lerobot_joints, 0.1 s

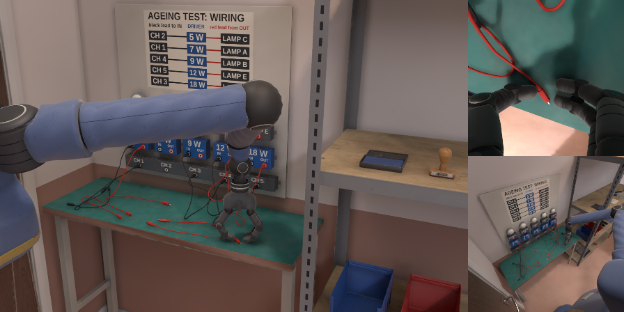R joints 108 60 -131 102 -67 5 -164, 672 -528 7, -8 -2 -100, 38 -92 -1, 27, tips 0 -26 159, 15 24 160, -15 24 160. Torso joints 686. Base. Camera -706 -1167 817, 86 41 -32, 43 -90 0
{"j1.pos": 107.7, "j2.pos": 60.3, "j3.pos": -131.4, "j4.pos": 101.7, "j5.pos": -67.3, "j6.pos": 4.7, "j7.pos": -163.7, "grip.pos": 18, "thumb_x.pos": 0.0, "thumb_y.pos": -25.6, "thumb_z.pos": 158.9, "index_x.pos": 15.2, "index_y.pos": 24.2, "index_z.pos": 160.2, "middle_x.pos": -15.2, "middle_y.pos": 24.2, "middle_z.pos": 160.0, "t1.pos": 685.9, "forward.pos": 0.0, "left.pos": 0.0, "turn_left.pos": 0.0}

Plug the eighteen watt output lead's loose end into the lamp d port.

{"j1.pos": 108.5, "j2.pos": 60.0, "j3.pos": -131.7, "j4.pos": 102.7, "j5.pos": -67.9, "j6.pos": 4.1, "j7.pos": -167.9, "grip.pos": 20, "thumb_x.pos": 0.0, "thumb_y.pos": -27.3, "thumb_z.pos": 158.9, "index_x.pos": 15.2, "index_y.pos": 26.1, "index_z.pos": 159.9, "middle_x.pos": -15.2, "middle_y.pos": 25.9, "middle_z.pos": 160.0, "t1.pos": 685.9, "forward.pos": 0.0, "left.pos": 0.0, "turn_left.pos": 0.0}
